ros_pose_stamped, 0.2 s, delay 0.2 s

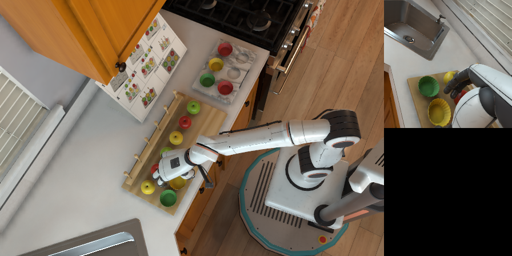R 545 244 67, 1 1 -100, 87 50 2, 78, tips 22 17 176, 34 116 178, 9 116 178, -14 57 94, -30 56 84. Base. Camera 274 475 1460, 19 -30 -93, -93 -35 -8
pose: {position: {x: 0.5453, y: 0.2444, z: 0.0668}, orientation: {x: 0.502, y: 0.865, z: 0.009, w: 0.002}}
gripper: {position: 0.0781}
thumb: {thumb_x: 0.0218, thumb_y: 0.0169, thumb_z: 0.1764}
index: {index_x: 0.0341, index_y: 0.1165, index_z: 0.1783}
middle: {middle_x: 0.0086, middle_y: 0.1162, middle_z: 0.1784}
ring: {ring_x: -0.0141, ring_y: 0.0573, ring_z: 0.0938}
little: {little_x: -0.0304, little_y: 0.0555, little_z: 0.0844}
base: {forward: 0.0000, left: 0.0000, turn_left: 0.000}

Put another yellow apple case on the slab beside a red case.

pose: {position: {x: 0.5456, y: 0.2445, z: 0.0443}, orientation: {x: 0.502, y: 0.865, z: 0.010, w: 0.003}}
gripper: {position: 0.0784}
thumb: {thumb_x: 0.0217, thumb_y: 0.0171, thumb_z: 0.1764}
index: {index_x: 0.0341, index_y: 0.1166, index_z: 0.1783}
middle: {middle_x: 0.0086, middle_y: 0.1164, middle_z: 0.1785}
little: {little_x: -0.0300, little_y: 0.0555, little_z: 0.0845}
